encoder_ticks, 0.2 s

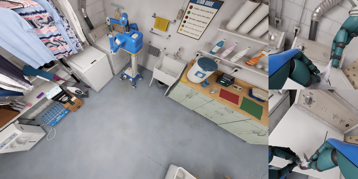R joints 77 37 -48 73 -108 109 -114, 616 -101 1217, -51 15 -85, 79 -31 -53, 0, tips 12 41 125, 18 48 125, 5 47 125. L joints 27 12 -26 112 13 -60 86, 605 -58 1170, 28 -84 -47, -95 -32 0, 0, tips 13 -31 125, 22 -45 124, 3 -46 125. Torso joints 770. Base. Camera -995 1319 2350, 27 -40 -88, -82 -57 1
2926,2466,1503,2880,818,3287,749,0,12,41,125,18,48,125,5,47,125,2351,2188,1747,3325,2191,1366,3030,0,13,-31,125,22,-45,124,3,-46,125,770,0,0,2048

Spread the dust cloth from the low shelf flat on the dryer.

2926,2466,1504,2881,817,3286,749,0,17,64,116,20,34,119,5,42,122,2351,2188,1747,3325,2192,1366,3030,0,18,-55,117,19,-34,119,4,-40,122,770,0,0,2048
